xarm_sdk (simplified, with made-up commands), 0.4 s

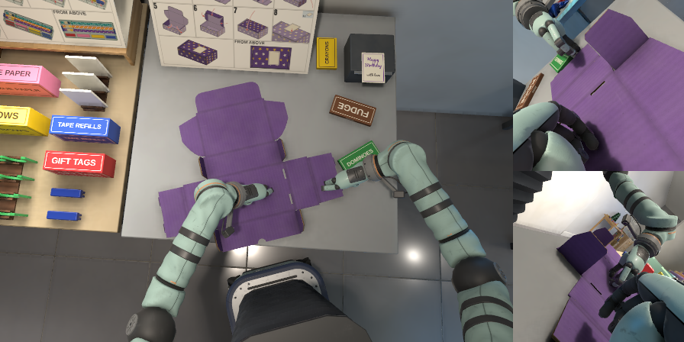R 435 -209 800, 0 29 -96, 1 96 29, 27, tips 17 9 94, 14 61 91, 5 36 62. L 461 -6 777, 1 1 -100, -14 99 1, 13, tips 13 -20 88, 15 -55 88, 5 -37 61. Base. Camera 350 18 1745, 18 -4 -98, -24 -97 0
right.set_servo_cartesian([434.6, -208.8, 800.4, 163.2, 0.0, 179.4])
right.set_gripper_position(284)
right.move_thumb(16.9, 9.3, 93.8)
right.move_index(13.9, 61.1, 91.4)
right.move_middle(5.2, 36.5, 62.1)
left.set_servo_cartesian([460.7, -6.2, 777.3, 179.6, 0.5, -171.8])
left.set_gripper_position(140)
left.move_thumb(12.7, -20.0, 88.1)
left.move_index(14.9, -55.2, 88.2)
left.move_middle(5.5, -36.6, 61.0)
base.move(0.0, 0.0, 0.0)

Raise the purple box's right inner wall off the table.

right.set_servo_cartesian([435.7, -179.6, 831.8, 165.0, -0.1, 179.9])
right.set_gripper_position(124)
right.move_thumb(11.6, 24.8, 85.9)
right.move_index(14.1, 60.9, 92.0)
right.move_middle(5.2, 36.5, 62.0)
left.set_servo_cartesian([458.5, -6.1, 764.2, 179.6, 0.1, -171.9])
left.set_gripper_position(174)
left.move_thumb(13.6, -18.9, 90.8)
left.move_index(13.7, -59.2, 91.2)
left.move_middle(5.5, -36.6, 61.1)
base.move(0.0, 0.3, 0.0)
